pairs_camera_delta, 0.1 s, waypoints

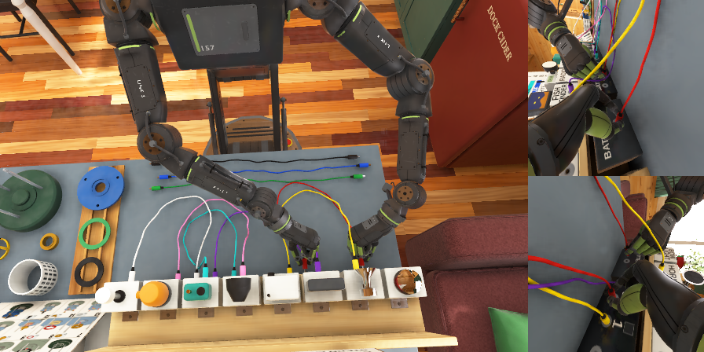R 113 235 915, 7 92 38, 100 -7 -2, 2, tips 15 34 124, 16 59 125, 7 44 65, -10 42 58, -21 41 53. L 268 226 913, 6 92 39, 100 -5 -2, 2, tips 14 -34 124, 16 -59 125, 7 -44 65, -10 -42 58, -22 -41 53. Base. Camera 988, -4 -37 -93

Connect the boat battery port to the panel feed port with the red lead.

R: position x=+7 y=+7 z=-1 rotation rx=-0.1 ry=-0.7 rz=-1.6 grip=-2 thumb thumb_x=+1 thumb_y=+13 thumb_z=-4 index index_x=+2 index_y=-11 index_z=-4 middle middle_x=+0 middle_y=+0 middle_z=+0 ring ring_x=+0 ring_y=+0 ring_z=+0 little little_x=+0 little_y=+0 little_z=+0 | L: position x=-3 y=+8 z=-1 rotation rx=+0.3 ry=+0.1 rz=+0.1 grip=-2 thumb thumb_x=+2 thumb_y=-12 thumb_z=-4 index index_x=+2 index_y=+11 index_z=-4 middle middle_x=+0 middle_y=-1 middle_z=+0 ring ring_x=+0 ring_y=+0 ring_z=+0 little little_x=+0 little_y=+0 little_z=+0 | base forward=+0 left=+0 turn_left=+0.0
